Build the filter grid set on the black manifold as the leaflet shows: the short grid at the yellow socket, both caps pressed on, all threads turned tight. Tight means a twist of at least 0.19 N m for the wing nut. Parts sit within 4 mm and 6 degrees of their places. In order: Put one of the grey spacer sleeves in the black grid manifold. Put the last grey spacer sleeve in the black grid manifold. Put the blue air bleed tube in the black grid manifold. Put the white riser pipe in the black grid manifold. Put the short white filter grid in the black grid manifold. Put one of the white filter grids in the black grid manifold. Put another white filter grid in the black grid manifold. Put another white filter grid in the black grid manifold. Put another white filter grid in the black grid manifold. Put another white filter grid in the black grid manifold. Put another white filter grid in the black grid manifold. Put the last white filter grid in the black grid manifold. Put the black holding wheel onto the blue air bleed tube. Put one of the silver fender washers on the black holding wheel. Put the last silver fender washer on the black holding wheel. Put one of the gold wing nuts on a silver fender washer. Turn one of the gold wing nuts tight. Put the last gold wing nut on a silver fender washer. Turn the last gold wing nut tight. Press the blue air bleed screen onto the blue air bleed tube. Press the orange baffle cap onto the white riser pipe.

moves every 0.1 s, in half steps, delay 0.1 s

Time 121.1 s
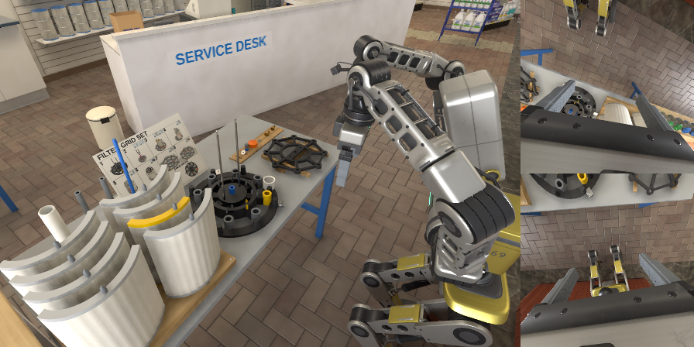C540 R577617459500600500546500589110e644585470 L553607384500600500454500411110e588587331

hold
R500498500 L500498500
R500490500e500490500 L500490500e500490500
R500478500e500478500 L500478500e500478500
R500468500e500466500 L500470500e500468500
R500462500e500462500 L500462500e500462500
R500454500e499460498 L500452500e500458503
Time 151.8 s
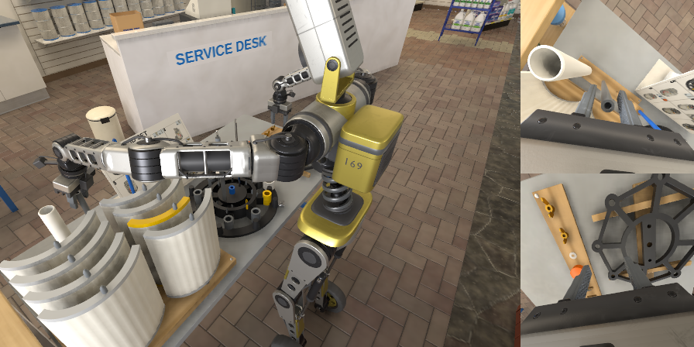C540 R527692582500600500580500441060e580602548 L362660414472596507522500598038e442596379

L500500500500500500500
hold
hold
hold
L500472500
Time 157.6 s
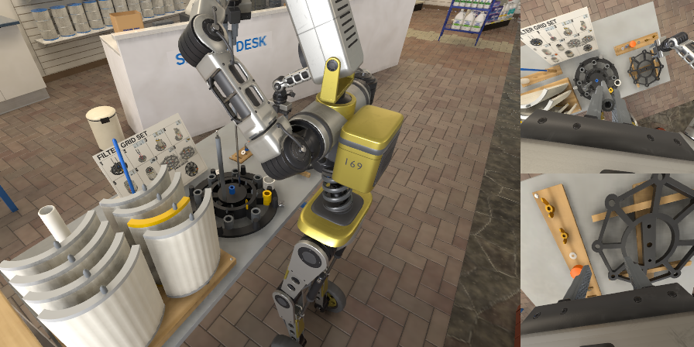C540 R527692582500600500580500441060e580602548 L479567491489596527593500537016e473544411

L500512500
L500508500
hold
hold
hold
L500526500
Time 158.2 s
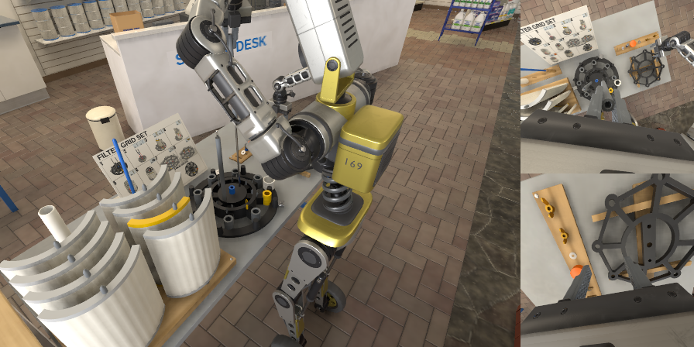C540 R527692582500600500580500441060e580602548 L479570492489596527593500537016e472544411

L500558500
L498586501
L500606500e468524487
L500616500
L500614500
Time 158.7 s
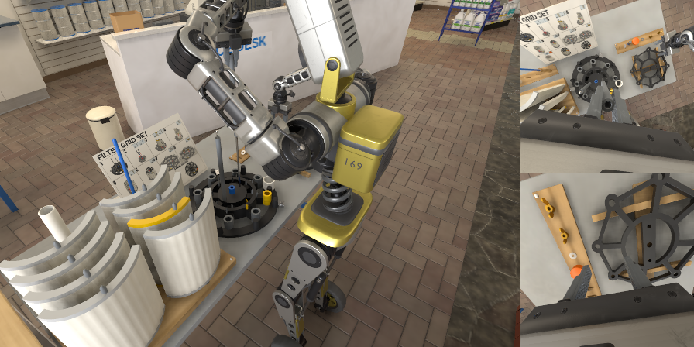C540 R527692582500600500580500441060e580602548 L479588492489596527593500537016e466549409

L500616500
L499616498
L500616500
L500614500e485534516
L499614498
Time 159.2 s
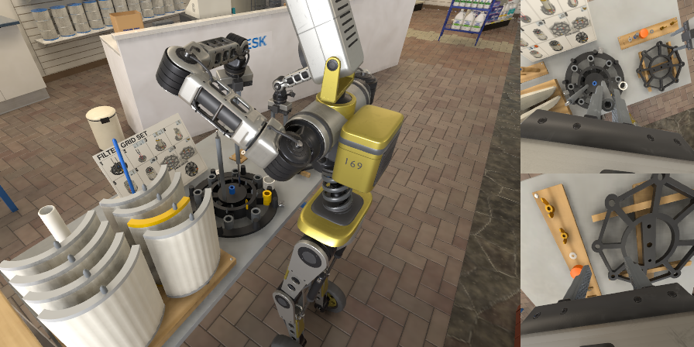C540 R528692582500600500580500441060e580602548 L479617492489596527593500537016e458559410

L498608501
L500588500
L499562498
L499536498
L498516501
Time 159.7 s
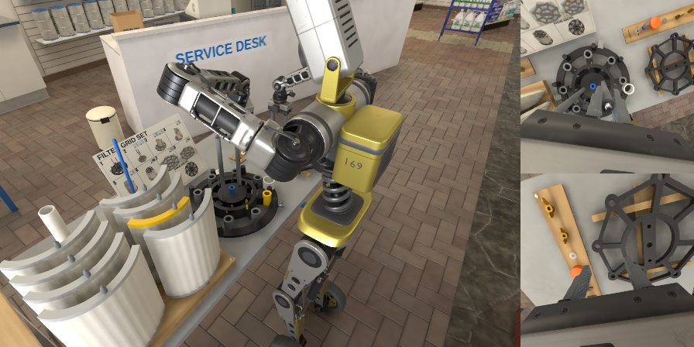C540 R527692582500600500580500441060e580602548 L479647491489596528593500537016e455569416

L498506501
hold
hold
L498500501500500500519
hold
hold
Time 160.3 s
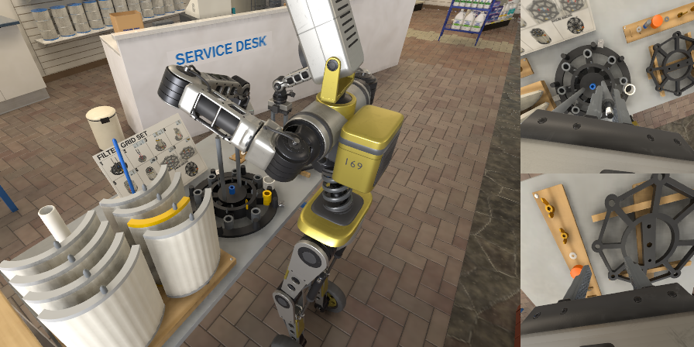C540 R528692582500600500580500441060e580602548 L479649492489596527593500537020e455570416

hold
L502486499
L502462499
L500432500
L500408500e511456474
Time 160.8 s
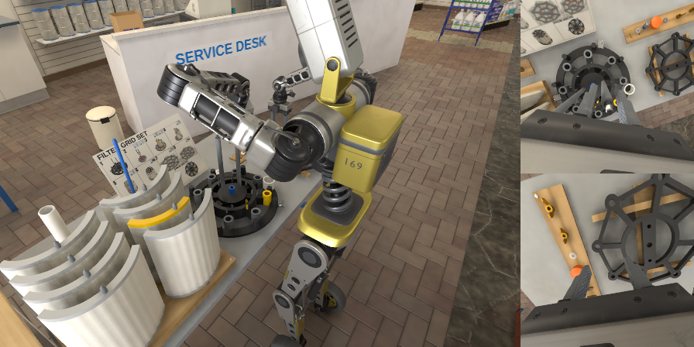C540 R527692582500600500580500441060e580602548 L479647492489596527593500537035e455568415

L487412492500498500500
L462434483502492499500
L434456469500486497500
L410470457499480498500
L397476450499476498500
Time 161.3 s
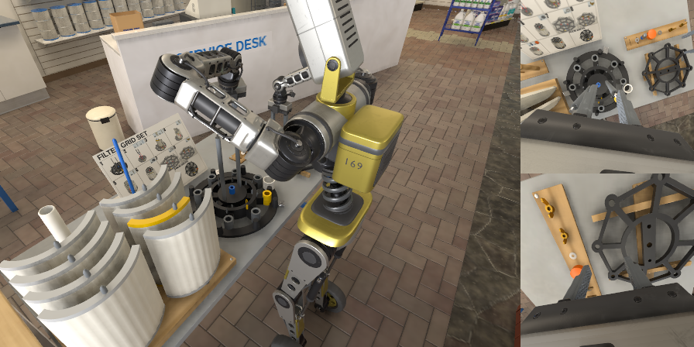C540 R528692582500600500580500441060e580602548 L471625488488595527591499542035e455561405

L393482448499476498500
L392486446497476500500
L392486446498474501500e493506450
L392486446498474501500e495504456
L393488448498476501500e495508464
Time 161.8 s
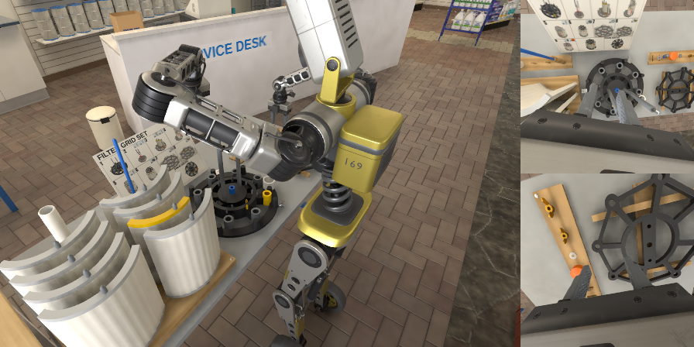C540 R527692582500600500580500441060e580602548 L442620473483596523578499562035e450564388

L393490448500476503500
L393490448500476503500
L393490448500476503497
L396492448500476503500
L408496454500478503500
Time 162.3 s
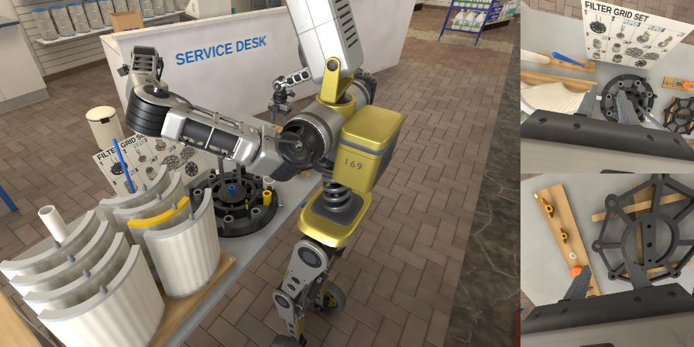C540 R527692582500600500580500441060e580602548 L412617459478596518562499579034e449567381

L432500466500484503500
L445502474501488502500
L444506475501488502500
L448512477500488503500
L464524485500492503500
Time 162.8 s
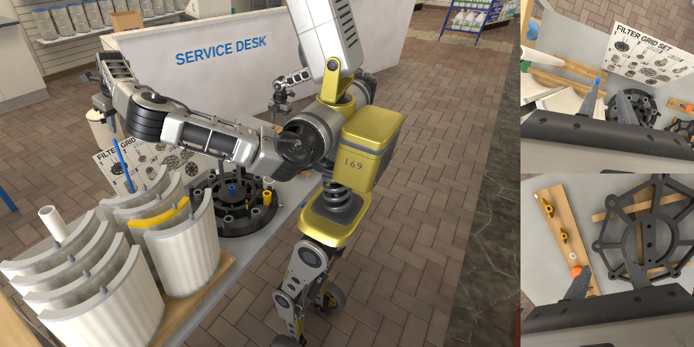C540 R528692582500600500580500441060e580602548 L392617449474595515549500587032e447571381

L481522492501496502500
hold
hold
hold
hold
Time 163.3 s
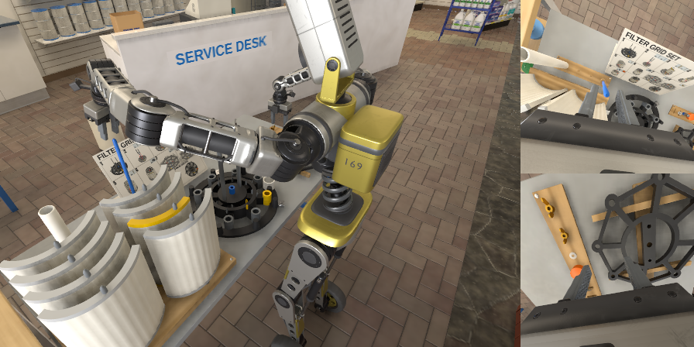C540 R527692582500600500580500441060e580602548 L387621446473595514545500589032e446573382

hold
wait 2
L498516501
L498534501500498500500
L498546501e497510500
L500548503
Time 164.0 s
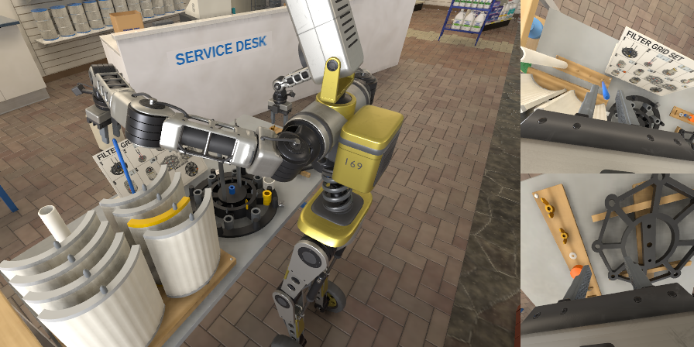C540 R527692582500600500580500441060e580602548 L386625446472595514544500590032e446574382

L501540502
L500530500
L500516500
hold
hold
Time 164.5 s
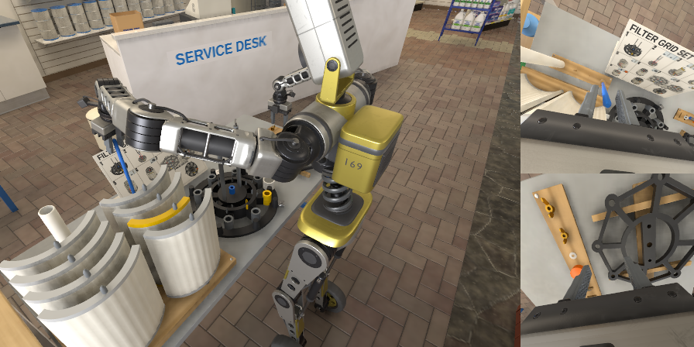C540 R527692582500600500580500441060e581602548 L386634447472595514544500590032e445577382

L499500498500500500468
hold
L500500500
hold
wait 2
L500472500
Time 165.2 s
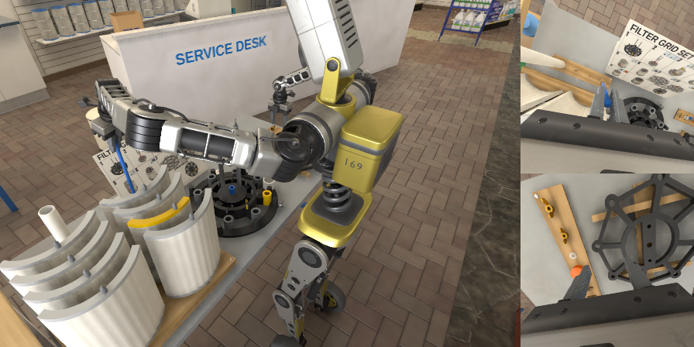C540 R528692582500600500580500441060e581602548 L386634447472595514544500590011e445577382

L500444500
L500424500
L501414502
L501410502
L500412500
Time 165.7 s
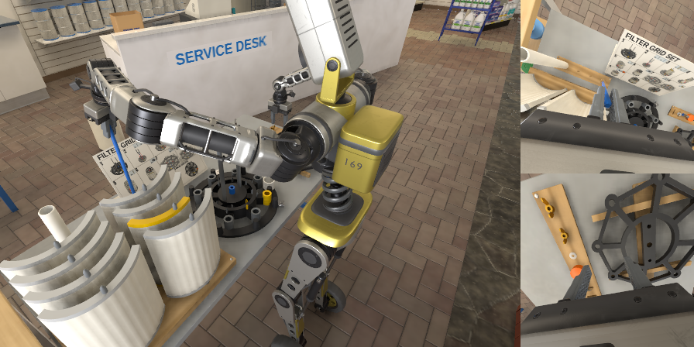C540 R527692582500600500580500441060e581602548 L386618447472595514544500590011e447572383

L504416502
L512426506
L539456518500502500500
L566488531500504500500e511476482
L587508540500506500500
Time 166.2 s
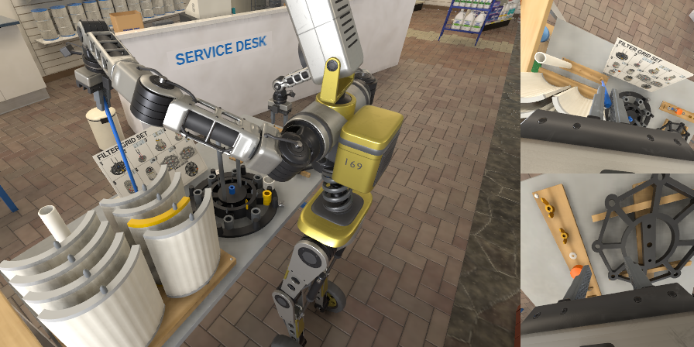C540 R527692582500600500580500441060e581602548 L391598449472595514545500589011e450564387

L605514546500508500500
L610516550500508500500
L611516552500506497500
L611516552500506497500
L610516550500508500500e515478524
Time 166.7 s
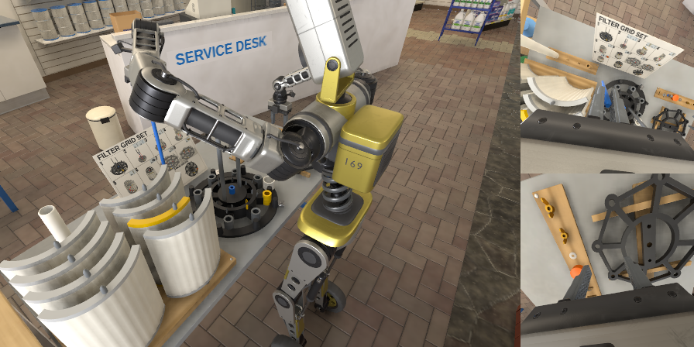C540 R528692582500600500580500441060e580602548 L419601461473595516550500586011e453559384

L612516549500508500500e518474531
L612516546499506498500
L606514545499506498500
L600516540502508499500
L594514535502508499500
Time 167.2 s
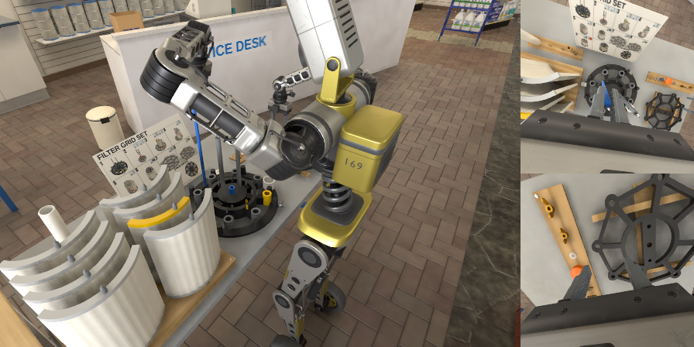C540 R528692582500600500580500441060e580602548 L449606474474595517556501583011e457553393

L582514529
L557522520500502500500
L530530510500502500500
L510520503
hold
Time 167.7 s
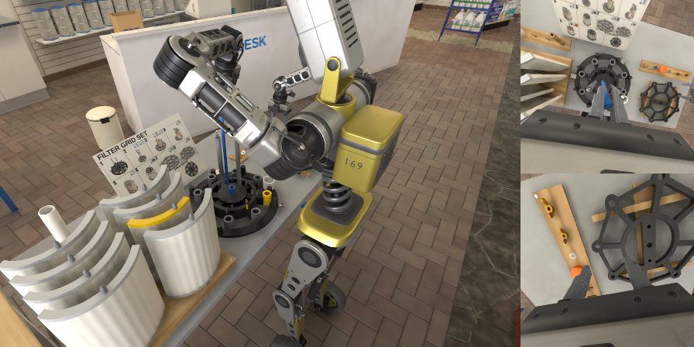C540 R528692582500600500580500441060e580602548 L468611481474595518559500581011e461551402

L500500500
hold
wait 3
L502500499
L506500498
L509500498
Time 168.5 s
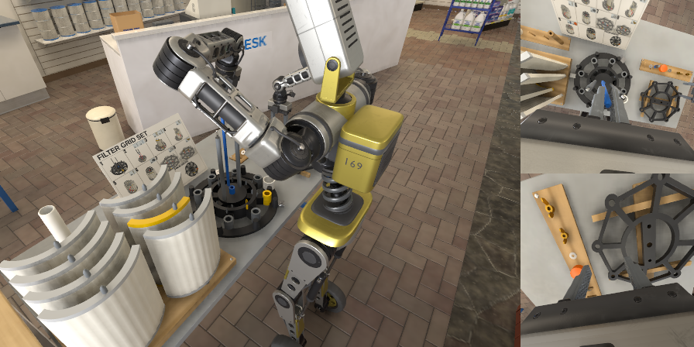C540 R527692582500600500580500441060e580602548 L468612481475595518559500581011e461552403

L510502500
L510502500
L509502498
L506502498
L503506500
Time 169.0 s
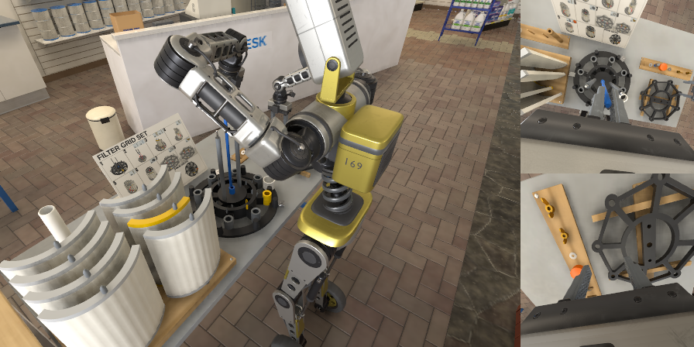C540 R528692582500600500580500441060e580602548 L471613481475595518559500581011e461551403

L500510500
L500510500
L500508500e503498500
L500510500e503498500
L500508500e498500501
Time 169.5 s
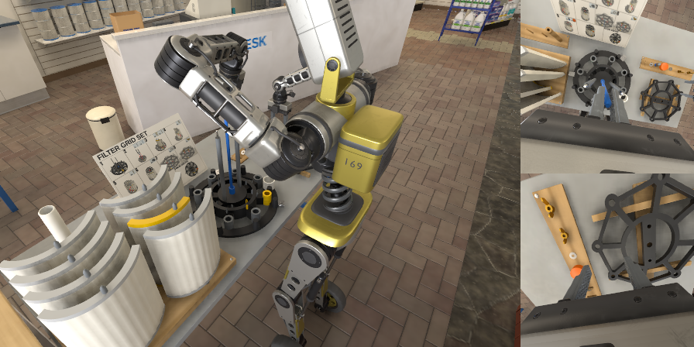C540 R527692582500600500580500441060e580602548 L471615481475595518559500581011e462551403

L500510500e498502501
L500510500
L500508500
L500506500
hold
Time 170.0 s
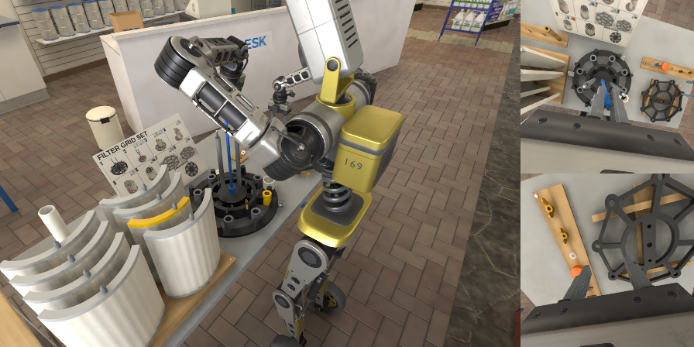C540 R527692582500600500580500441060e580602548 L471618481475595518559500581011e461552404

hold
hold
L500518500
L500536500
L498544501
L498542501
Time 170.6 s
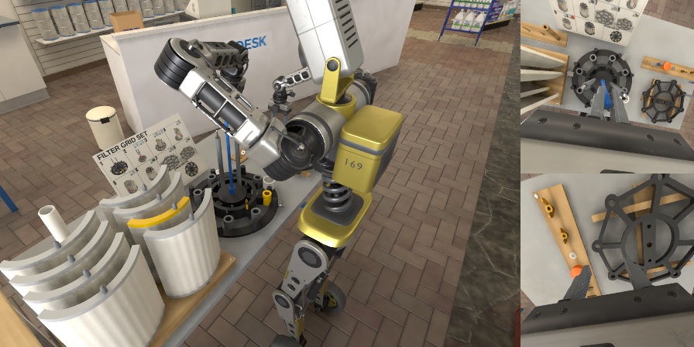C540 R528692582500600500580500441060e580602548 L471622481475595518559500581011e460553405

L500540500
L500536500
L500526500
L500516500
hold
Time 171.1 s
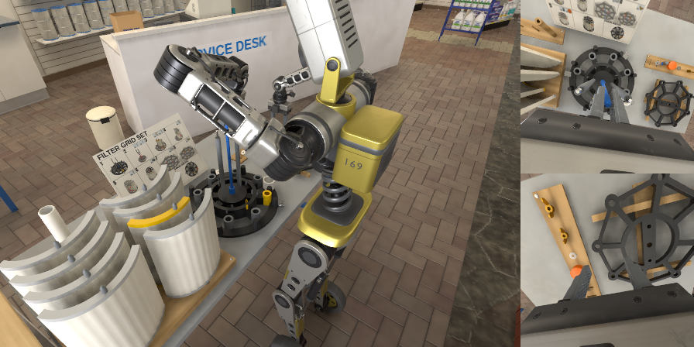C540 R527692582500600500580500441060e580602548 L471632481475595518559500581011e459557407

hold
L499502498500500500517
hold
L500502500
hold
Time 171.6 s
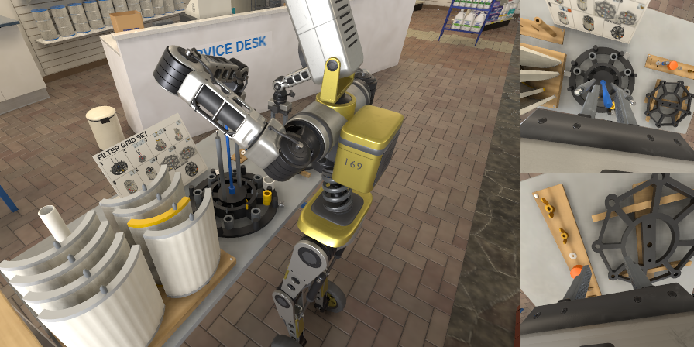C540 R527692582500600500580500441060e580602548 L471633481475595518559500581028e459557408

L500486500
L500462500
L496444501
L491442502500498500500
L478456501500496500503
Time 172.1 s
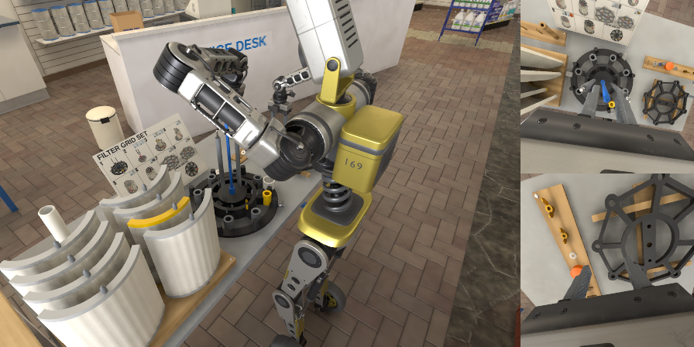C540 R528692582500600500580500441060e580602548 L470624481475595519559500581028e459555406

L460478500500492503500e502492489
L438496487500488503503
L416506465501486504500
L403514448499486506500
L400516437500486507500
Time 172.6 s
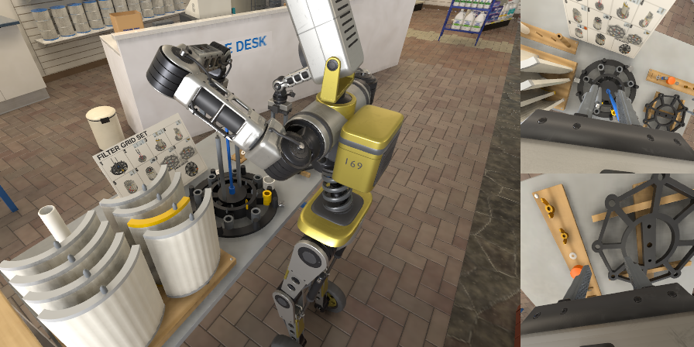C540 R528692582500600500580500441060e580602548 L454621476471594516551501586034e458555399

L402518433500486507505
L406518431500486507500e486516438
L406520431500488507503e490518440
L406520431500488507500e488526441
L407520430499488506503e485536444
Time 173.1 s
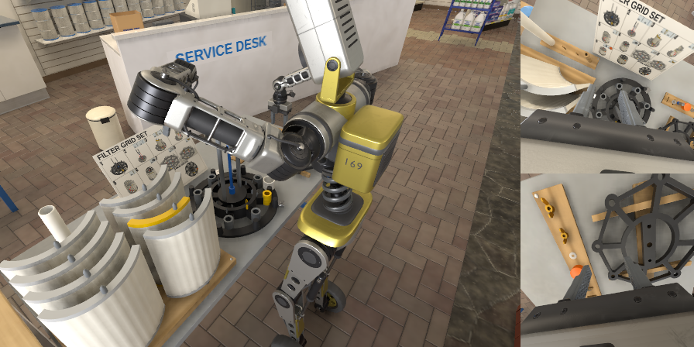C540 R528693582500600500580500441060e580602548 L427626457463592512539504592042e452560381

L406520428499488506500e482550443
L406520428500486507503e488550447
L406520428502486509500
L407520430502488509500
L409520428502488506500
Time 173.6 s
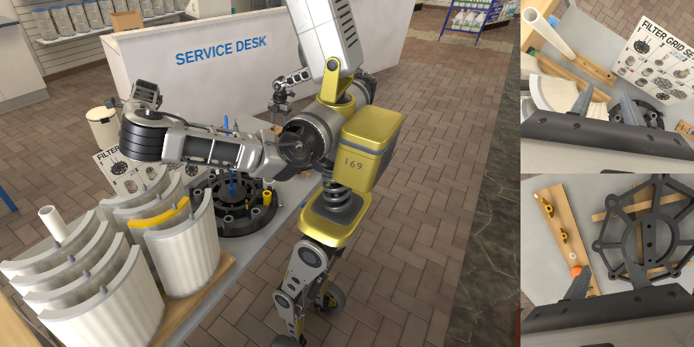C540 R527692582500600500580500441060e580602548 L401632437456590508527505596048e449572367

L409520428502488506505
L409520428502488509500e494540479
L409520428502488509503
L408520427503488508500
L407520430503488508503
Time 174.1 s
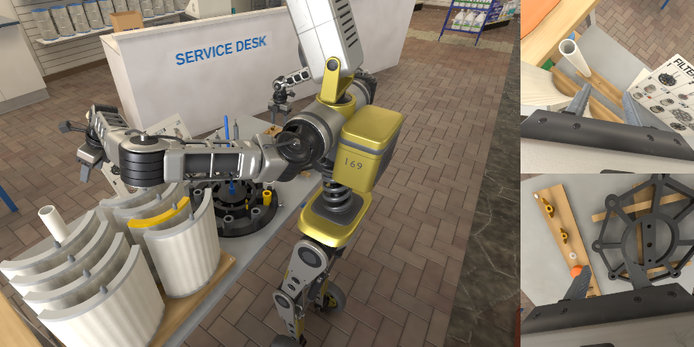C540 R527692582500600500580500441060e580602548 L378637419451587504517505598056e448581360

L407520430504488505500
L411518432505490504500
L418518437505492504500
L436520451504492502503
L461524474
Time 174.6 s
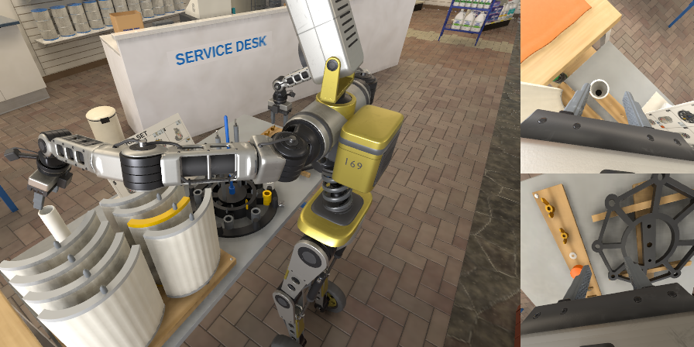C540 R527692582500600500580500441060e580602548 L351643398447585502506501600062e445589364

L482522493
L494510499501500502500
hold
hold
hold
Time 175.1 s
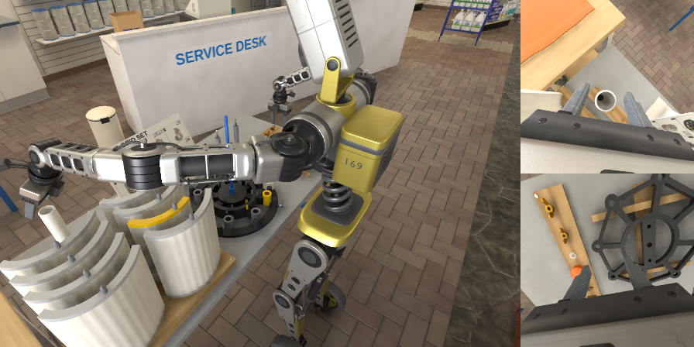C540 R528692582500600500580500441060e580602548 L347647395447585502505500600062e444592369

hold
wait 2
L498516501
L500534503
L500544503
L500548500
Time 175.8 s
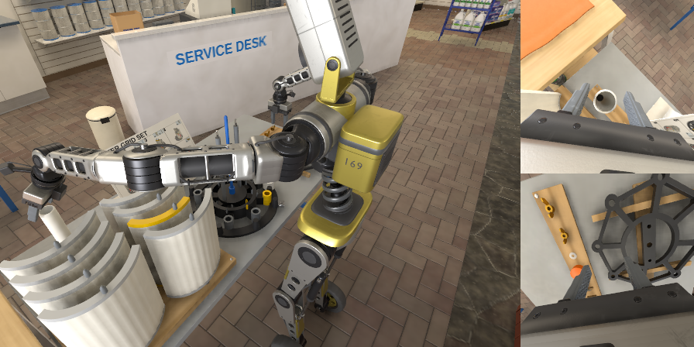C540 R527692582500600500580500441060e580602548 L347652396447585502505500600062e444594370

L500540500
L500530500
L500516500
hold
hold
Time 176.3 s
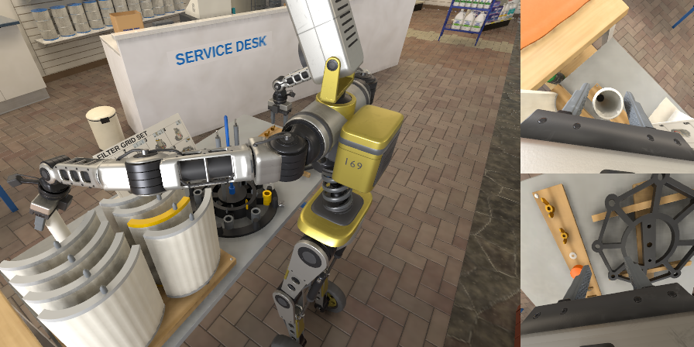C540 R527692582500600500580500441060e580602548 L347660396447585502505500600062e443598371

L500500500500500500460
L500500500500500500460
L500500500500500500460
L500500500500500500490
L500500500500500500490
L500500500500500500490
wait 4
L500474500
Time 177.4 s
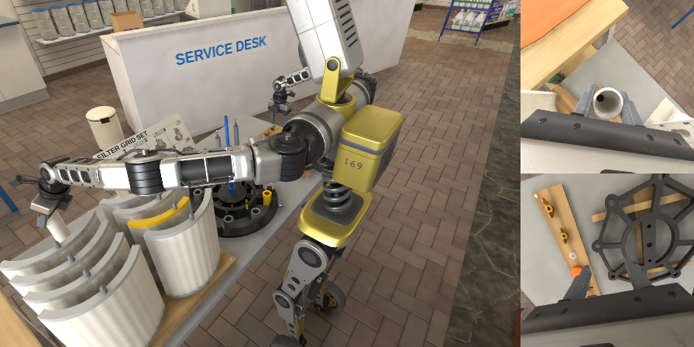C540 R527692582500600500580500441060e580602548 L347660396447585502505500600041e443598371

L500446500
L501424502
L502420503
L513438510500502500500e506464485
L527464522500506500500e509468476
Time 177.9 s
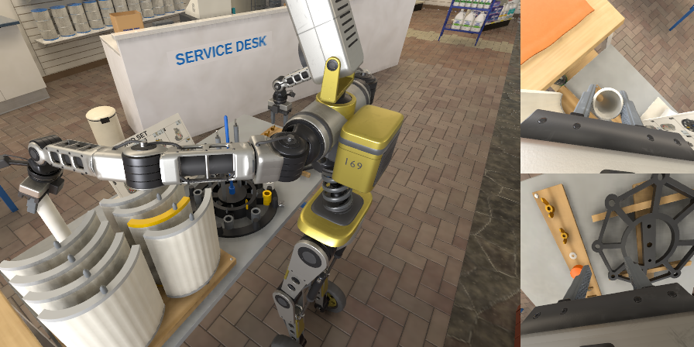C540 R527692582500600500580500441060e580602548 L348644396447585502505500600041e444592369

L539482536500510500500
L553490548502514499500
L572492563502518499500
L585492574500522500500
L590490580500524500500
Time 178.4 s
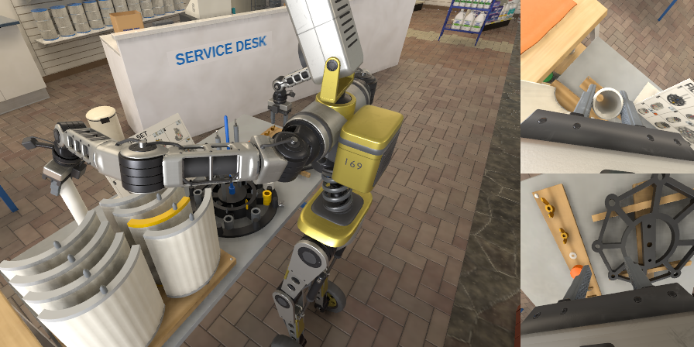C540 R527692582500600500580500441060e580602548 L360640407448585508516500599041e447586360

L591490582502524499500
L591490582502524499500e505486494
L590490580500524500500e501486504
L584490575499522498500e498486511
L577492570500520497500e498486514
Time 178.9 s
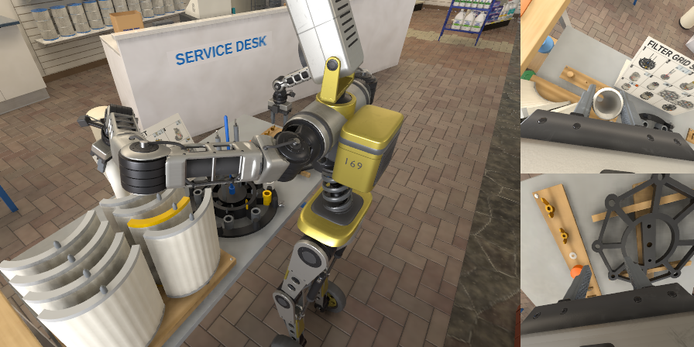C540 R528692582500600500580500441060e580602548 L388637431451585521540501592041e449583356

L574492569502520499500e496486521
L577490572500520500500e493486530
L583490578500520500500e492482539
L588492581500522500500e492480546
L588488584500524500500e492480553
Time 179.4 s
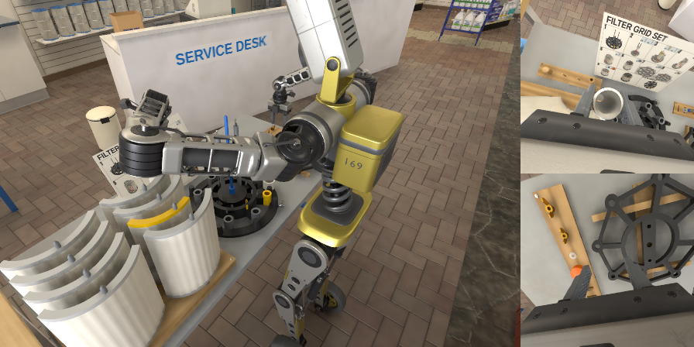C540 R527692582500600500580500441060e580602548 L410635452456585530556500583041e448578364

L588488584500524500500e494480559
L590492583500522500500e496480565
L590490583502522499500e499480568
L590490583502524499500e502484573
L588490581500524500500e508484577
